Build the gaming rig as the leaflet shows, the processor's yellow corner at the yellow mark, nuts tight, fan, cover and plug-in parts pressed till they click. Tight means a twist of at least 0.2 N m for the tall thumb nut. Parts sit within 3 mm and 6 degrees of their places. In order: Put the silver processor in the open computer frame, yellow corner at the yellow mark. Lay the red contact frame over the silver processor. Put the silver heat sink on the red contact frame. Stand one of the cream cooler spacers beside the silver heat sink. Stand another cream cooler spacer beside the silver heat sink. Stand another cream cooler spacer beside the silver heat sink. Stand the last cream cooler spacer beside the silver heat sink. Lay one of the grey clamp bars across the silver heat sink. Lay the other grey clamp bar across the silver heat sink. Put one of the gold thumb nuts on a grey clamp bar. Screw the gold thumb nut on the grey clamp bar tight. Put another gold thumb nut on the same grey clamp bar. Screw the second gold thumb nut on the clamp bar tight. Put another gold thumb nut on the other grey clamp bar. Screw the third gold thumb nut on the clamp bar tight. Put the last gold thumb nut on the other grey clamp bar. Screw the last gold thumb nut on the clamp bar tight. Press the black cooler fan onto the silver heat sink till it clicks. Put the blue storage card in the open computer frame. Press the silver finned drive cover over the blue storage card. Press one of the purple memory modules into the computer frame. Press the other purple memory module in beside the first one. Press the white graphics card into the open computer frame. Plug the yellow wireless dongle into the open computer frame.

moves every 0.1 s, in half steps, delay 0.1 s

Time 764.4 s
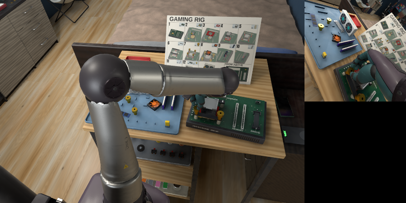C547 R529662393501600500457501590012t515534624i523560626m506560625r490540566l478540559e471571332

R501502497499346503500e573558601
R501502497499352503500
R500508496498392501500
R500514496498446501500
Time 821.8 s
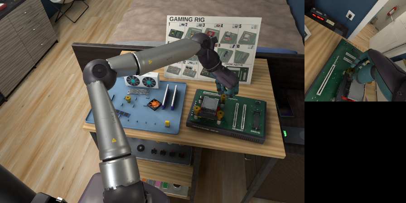C547 R557662406498600500595502470012t515533625i524560626m506561626r490540566l478539560e451607377

R500500496503362498500
R502500496503374498500
R501496497503384498500
R501494497505388497500e620436382
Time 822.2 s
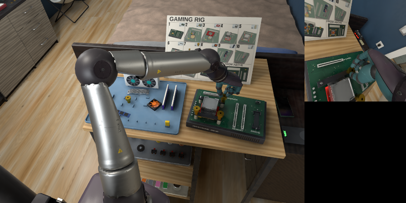C547 R557663406498600498589503546011t515533625i524560626m506558625r490540566l478539560e460582354

R501492497505390497500m500503501
R501492497503386498500
R502492499504378500500
R502494499504368502500
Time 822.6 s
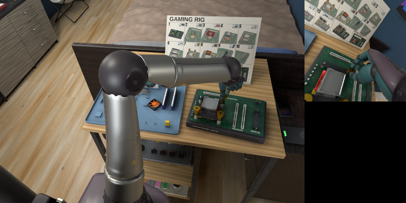C547 R557663406500600498542502591012t515533625i524560626m506560625r490540566l478539560e478574338

R503496498504360502500m500499500e609542529
R503496498504354502500
R503498498504350502500
R502498496502348503500
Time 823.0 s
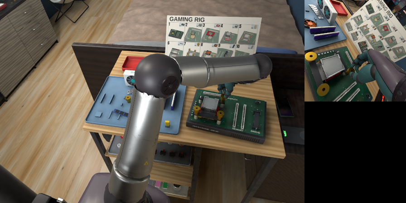C547 R557662406501600499464502593012t515533625i524560626m506560625r490540566l478539560e496579341

R502498496502346503500
R501500497499358503500e581596563
R501508497499402503500
R500516496499460503500
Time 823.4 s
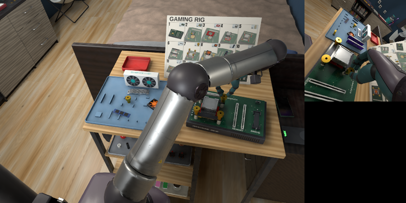C547 R558662406501600500406501533012t515533625i524560626m506560625r490540566l478539560e513593349

R498514497499538503500
R498510497500598500500
R500508496498636501500t500501499m500502501
R500508496498650501500e405414448
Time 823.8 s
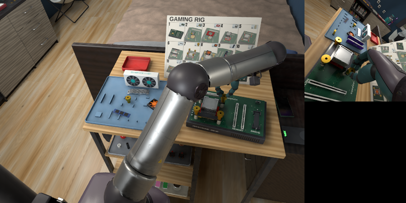C547 R557663406500600501414500551011t515533625i524560626m506558624r490540566l478539560e513594350

R500506496498654501500m500503502e391420452
R500506496500656500500
R499506494500654500500t500502500m501504503
R499508494500650500500
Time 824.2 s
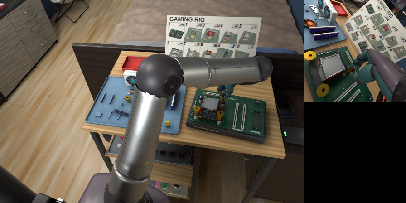C547 R557663406500600500484500599011t514533624i524560626m506558624r490540566l478539560e497580341

R499508494501638502500t501502500m501505504
R497510495500624500500e399492519
R497510495500616500500t501500500e392512554
R496512498498612501500m500504503e380538592
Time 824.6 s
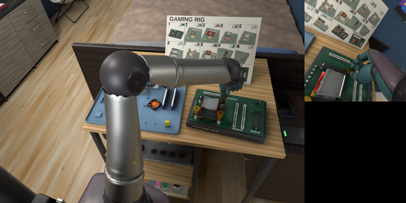C547 R557663406500600500558500581010t515535624i524560626m507560625r490540566l478539560e479574338

R496512498498614501500t500499500e370570621
R496512498500620500500e367608647
R496510498500630500500m500505504
R497510499500642500500
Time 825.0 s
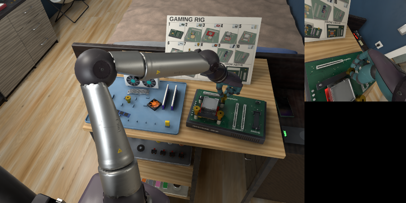C547 R558663406500600500596500529010t515534624i524560626m507559624r490540566l478539560e459583355

R497510499500648500500
R498510501498654501500m500505504
R498512501499654503500
R500512500501656502500e621606572
